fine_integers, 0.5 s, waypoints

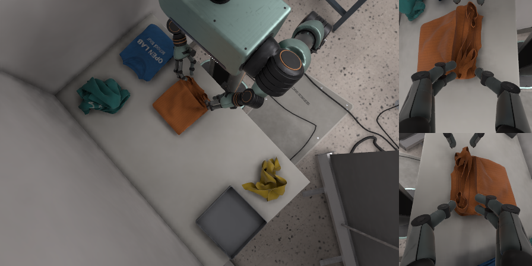R 124 -69 56, 40 62 -68, 89 -6 46, 34, tips 0 -26 146, 12 25 147, -12 25 146. L 136 97 55, 35 -56 -75, -88 6 -46, 34, tips 0 26 145, 12 -25 147, -12 -25 146. Base. Camera 383 246 1322, -8 -7 -99, -69 73 0
12396,-6862,5575,-18454,-20549,-11954,3443,0,-2623,14564,1151,2532,14660,-1152,2526,14645,13602,9675,5541,17954,-22282,10762,3399,0,2629,14521,1151,-2475,14651,-1152,-2485,14619,0,0,0

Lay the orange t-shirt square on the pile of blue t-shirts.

13998,-7710,7366,-18898,-18052,-7638,3437,0,-2606,14563,1151,2544,14654,-1151,2559,14638,15343,10137,7434,18087,-19938,6307,3385,0,2605,14516,1151,-2528,14600,-1151,-2470,14623,-3,2,0
